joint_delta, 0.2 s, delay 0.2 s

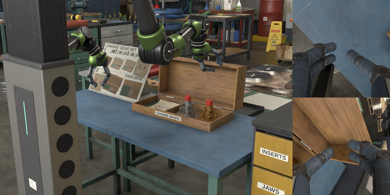R joints -12 20 87 4 -94 36, 700 -133 242, 74 -18 -65, 56 -38 74, 24, tips 0 -21 145, 12 20 147, -12 20 146. L joints 27 -18 119 36 -86 114, 365 298 151, -1 1 -100, 75 -66 -1, 17, tips 0 18 146, 12 -17 146, -12 -17 147. Torso joints 753. Base. Camera -733 -1085 600, 69 67 -29, 69 -72 -1

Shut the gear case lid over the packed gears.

R408579439429486349501t500500500i500500500m500500500 L516494508495496499499t500500500i500500500m500500500 B500500500
